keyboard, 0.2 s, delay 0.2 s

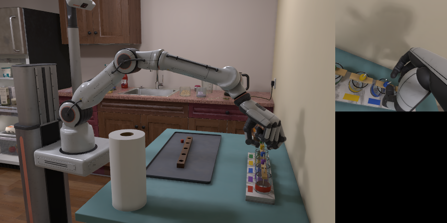R 358 372 995, 0 100 -1, 85 0 -52, 11, tips 24 43 154, 25 90 157, 9 61 99, -14 58 86, -31 57 77. Base. Camera 486, 0 22 98, 100 0 0

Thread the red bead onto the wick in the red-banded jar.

> a30 f4 w43 q11 x1 middle 0 1 2 ring 0 0 1
